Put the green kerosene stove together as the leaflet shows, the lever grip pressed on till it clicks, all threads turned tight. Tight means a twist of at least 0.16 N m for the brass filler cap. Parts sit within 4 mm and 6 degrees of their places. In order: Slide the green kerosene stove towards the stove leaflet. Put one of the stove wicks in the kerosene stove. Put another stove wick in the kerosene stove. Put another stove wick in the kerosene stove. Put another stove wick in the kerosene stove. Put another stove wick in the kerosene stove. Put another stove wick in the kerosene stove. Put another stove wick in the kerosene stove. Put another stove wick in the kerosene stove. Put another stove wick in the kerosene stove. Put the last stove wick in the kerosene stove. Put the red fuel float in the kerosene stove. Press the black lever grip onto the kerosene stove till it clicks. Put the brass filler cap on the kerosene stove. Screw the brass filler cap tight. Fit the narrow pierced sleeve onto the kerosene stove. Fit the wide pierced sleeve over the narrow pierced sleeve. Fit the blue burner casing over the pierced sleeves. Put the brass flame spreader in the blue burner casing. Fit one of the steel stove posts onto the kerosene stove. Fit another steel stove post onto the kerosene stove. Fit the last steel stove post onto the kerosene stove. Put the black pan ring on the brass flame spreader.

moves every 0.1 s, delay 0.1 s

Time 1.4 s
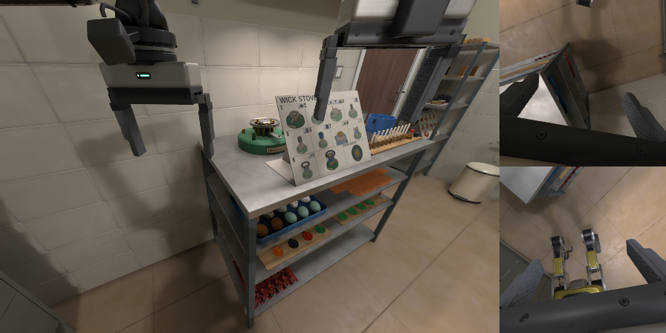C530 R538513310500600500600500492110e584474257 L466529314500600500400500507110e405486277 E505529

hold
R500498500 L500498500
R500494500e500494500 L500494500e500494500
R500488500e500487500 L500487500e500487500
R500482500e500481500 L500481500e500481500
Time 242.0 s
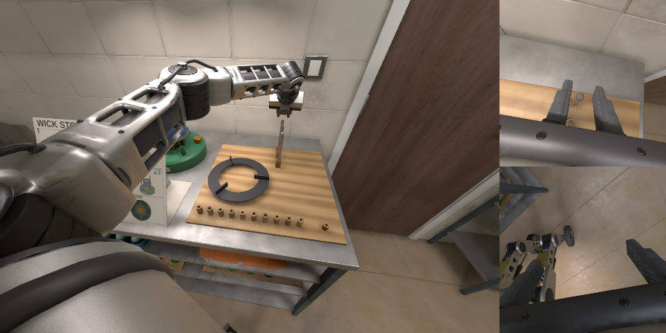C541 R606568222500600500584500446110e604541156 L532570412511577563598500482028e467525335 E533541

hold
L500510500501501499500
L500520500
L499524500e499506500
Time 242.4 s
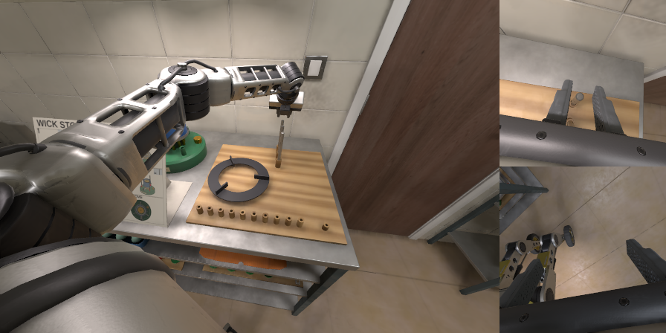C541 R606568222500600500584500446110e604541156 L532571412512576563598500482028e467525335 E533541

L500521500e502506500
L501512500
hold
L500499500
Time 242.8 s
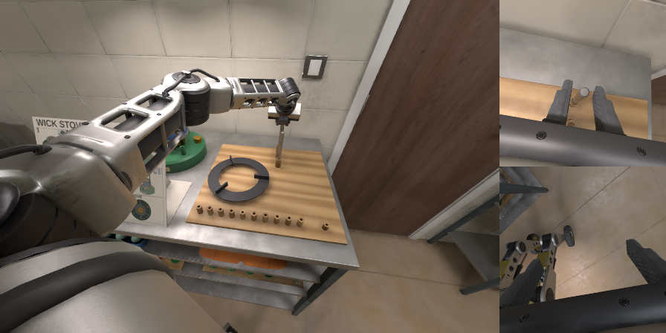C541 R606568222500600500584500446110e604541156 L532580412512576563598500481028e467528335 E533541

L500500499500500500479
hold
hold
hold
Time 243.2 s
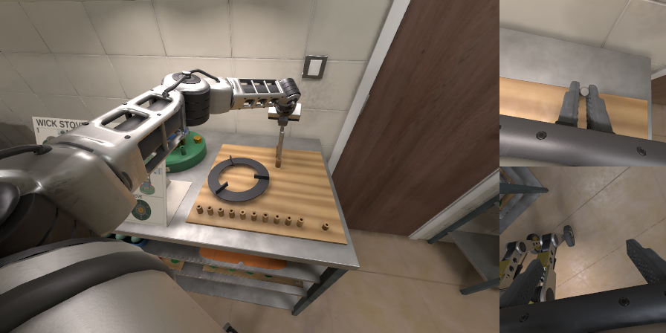C541 R606568222500600500584500446110e604541156 L532580412512576564598500481011e467528335 E533541

L500498500
L500488500500500500495
L500474500
L499461500
L498452500
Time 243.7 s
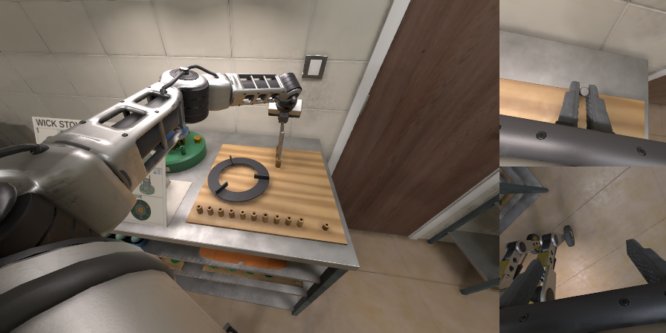C541 R606568222500600500584500446110e604541156 L532574412512576564598500481011e466526335 E533541

L493449501
L486451503500499500500
L470468507500498500500
L456486510500498500500
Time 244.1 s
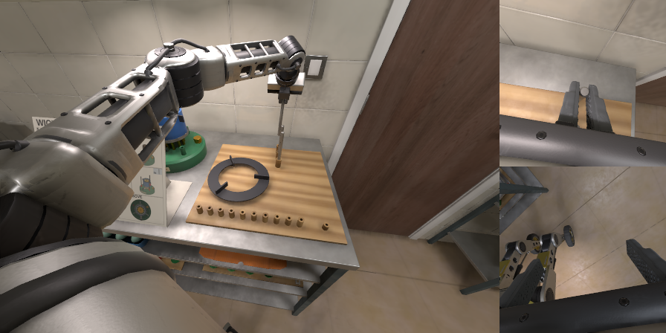C541 R606568222500600500584500446110e604541156 L529554412512576564598500482011e464517334 E533541

L448499511500498500500
L447501511500497500500
L447502511500497500500
L447502511500497500500
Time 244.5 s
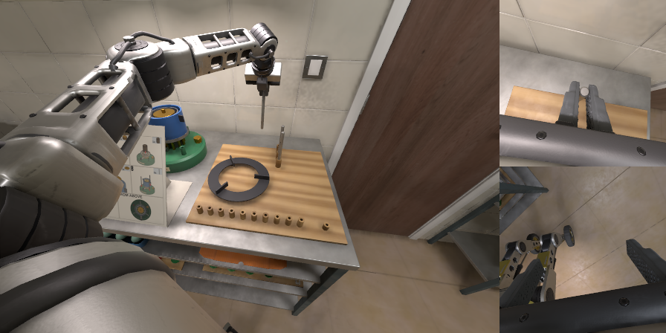C541 R606567222500600500584500446110e604541156 L508551416510576564599500485011e448516335 E533541

L447502511500497500500e467501495
L447502511500497500500
L447502511499497500500
L447502511
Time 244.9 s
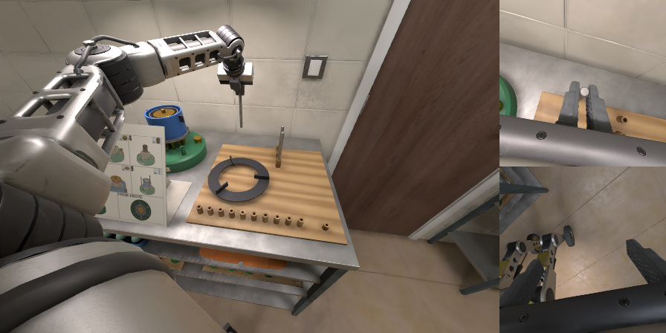C541 R606568222500600500584500446110e604541156 L486552421507576564599499490011e433517333 E533541

L447502511500498501500
L447502511
L447502511500498500500
L447502511500497500500
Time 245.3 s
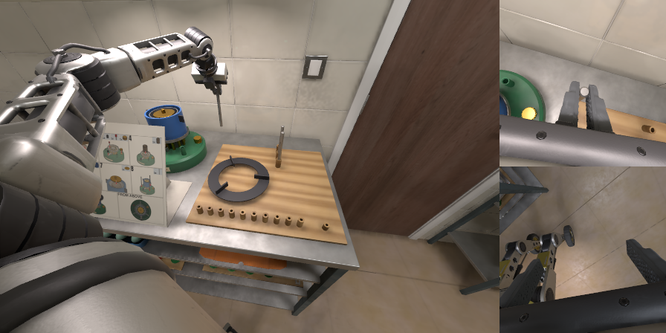C541 R606568222500600500584500446110e604541156 L463553426505577564600500492011e423520329 E533541

L447502511500496500500
L447502511501497500500
L448503511500497500500
L450504510500497500500
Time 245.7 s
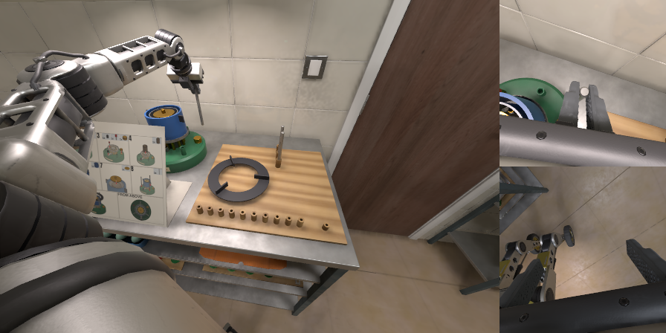C541 R606568222500600500584500446110e604541156 L440554430502577564600500497011e417522327 E533541

L460504508
L469505506
L484503503
L495501501
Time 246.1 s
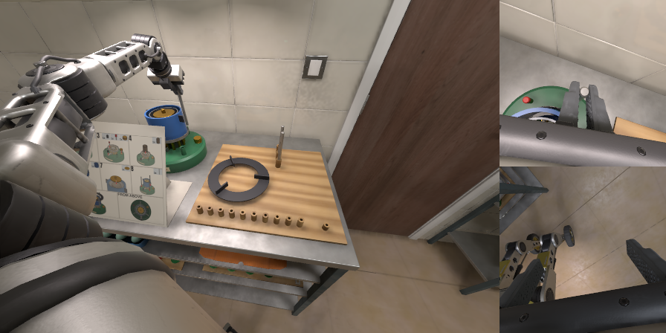C541 R606568222500600500584500446110e604541156 L422556434501577564600500499011e418523327 E533541

hold
hold
L501505500
L501509500
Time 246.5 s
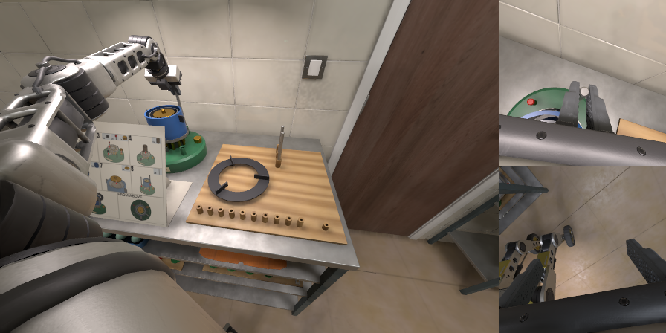C541 R606568222500600500584500446110e604541156 L421556434501576564600500499011e418524327 E533541

L501510500
L500509500
L500515500
L500522500
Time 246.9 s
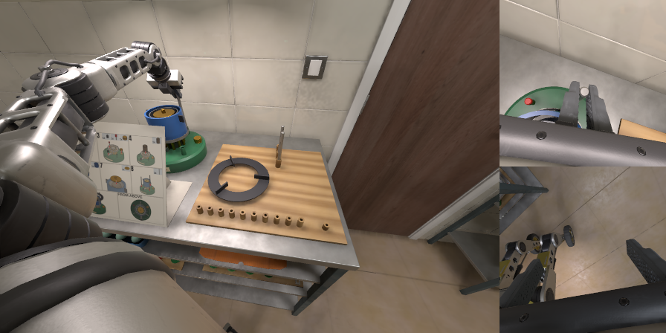C541 R606568222500600500584500446110e604541156 L421560434501576564600500499011e417525327 E533541

L500519500
L500511500
L500504500
hold
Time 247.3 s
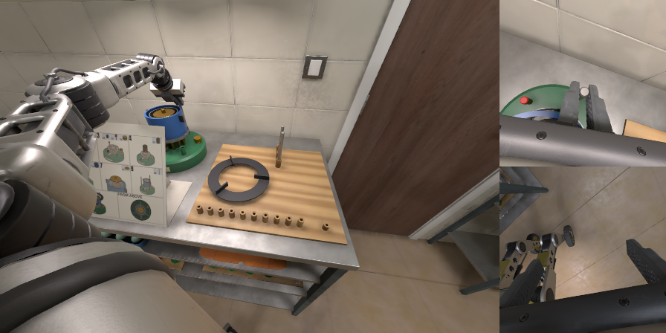C541 R606568222500600500584500446110e604541156 L421567434501577564600500499011e416528327 E533541

hold
L500500500500500500515
hold
hold
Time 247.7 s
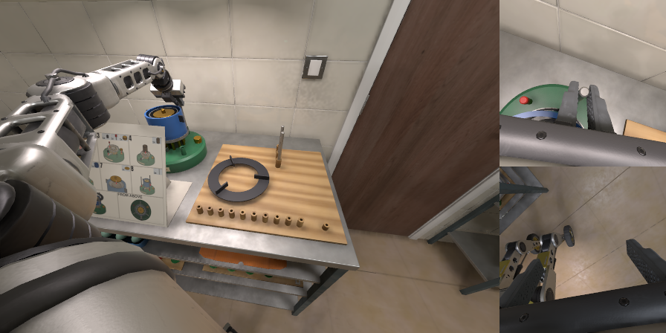C541 R606568222500600500584500446110e604541156 L421567434501577564600500499025e417528327 E533541

hold
L500494500
L500482500
L505470498500501500500e501486500
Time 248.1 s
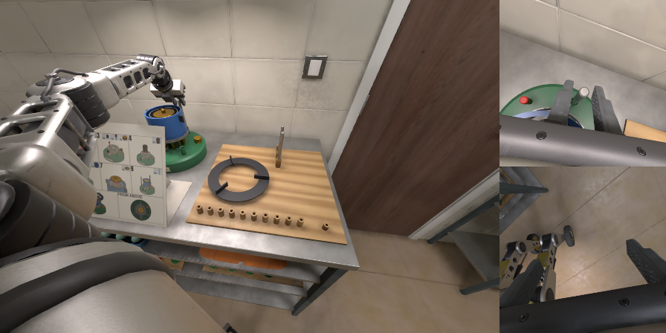C541 R606568222500600500584500446110e604541156 L421566434501577564600500499026e417527327 E533541

L513463495500502500500e500483500
L527471492499505500500
L541490488498507501500
L549504485498509501503
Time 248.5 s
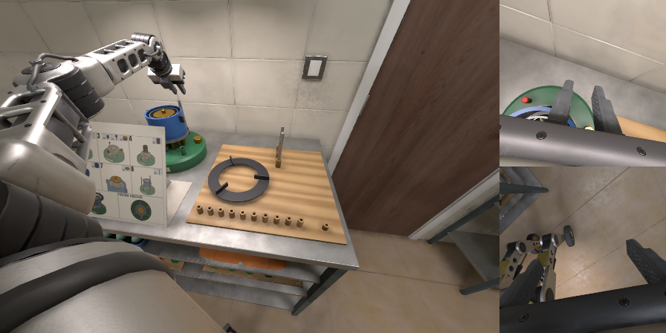C541 R606568222500600500584500446110e604541156 L427554432503577564600500496026e417522327 E533541

L552508483497510500500
L552509483497511500500
L553508483497512500500
L553508483497512500500
